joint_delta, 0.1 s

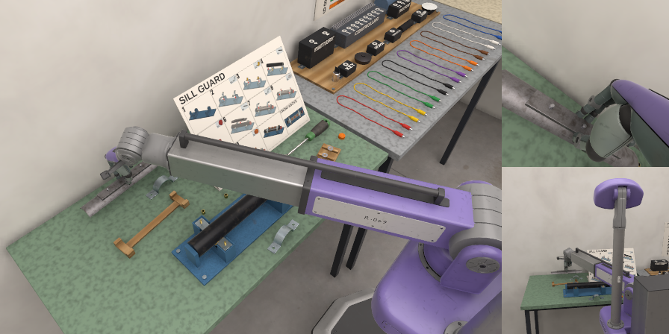R joints -25 93 283 -19 -60 34, 854 337 70, 0 1 -100, 100 -6 0, 20, tips 14 29 122, 25 63 123, 7 65 123, -8 28 67, -17 30 58. Torso joints 585. Base. Camera 96 629 929, 45 -48 -75, -75 -66 -2

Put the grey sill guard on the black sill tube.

R480523459493470512485t508538479i495478493m498481491r500500498l500501500 B500500500
